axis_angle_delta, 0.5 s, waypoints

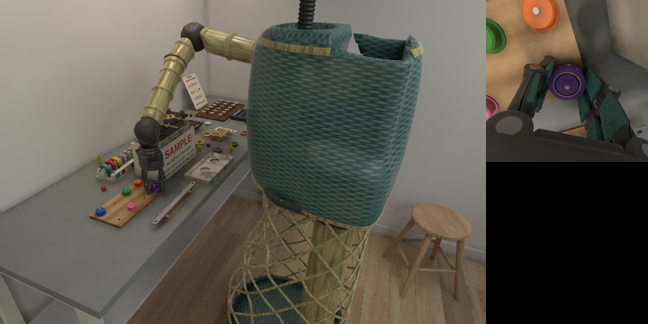R 539 136 880, 0 0 -100, -56 -83 0, 43. Base. Camera -203 945 1575, 36 -79 -49, -91 -42 2

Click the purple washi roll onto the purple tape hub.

position: 0.0 0.0 -0.1; rotation: -0.32 0.89 -0.33 0.1; gripper: 5.4
base: 0.0 0.0 0.0
